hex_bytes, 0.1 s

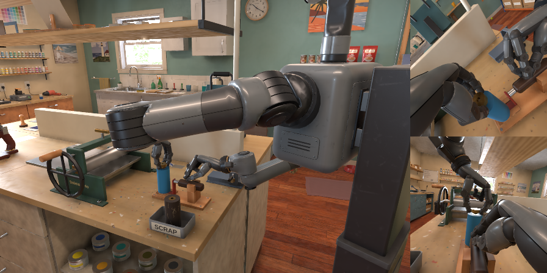R -68 426 872, -72 68 -13, -58 -51 64, 0, tips 16 41 123, 24 50 125, 6 51 124, -13 41 62. L -170 392 918, 0 100 0, -51 0 -86, 23, tips 17 -27 123, 25 -68 124, 6 -67 124, -13 -42 56. Base. Camera 529, 0 29 96, 100 1 0

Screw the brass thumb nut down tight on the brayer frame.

800800800800800800FFF8008008008008008008008008008008008007FA8027FF7FB7F7A7DE92800800800800800800800800800800800800800800800
